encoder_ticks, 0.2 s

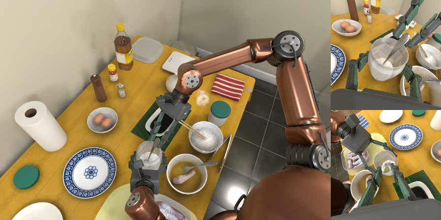R joints 131 80 -115 104 -35 47 -49, 622 -101 178, 13 61 -78, 96 -26 -5, 32. L joints 104 66 -94 129 46 -22 53, 633 -55 99, 34 -74 -57, -91 -42 1, 99. Torso joints 170. Camera 452 228 928, 23 -51 -83, -89 -46 4
3534,2957,741,3230,1650,2586,1491,32,3233,2802,977,3515,2567,1793,2646,99,170

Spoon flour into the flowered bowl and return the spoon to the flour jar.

3618,2875,697,3172,1591,2690,1570,32,3232,2802,977,3515,2566,1792,2647,92,170
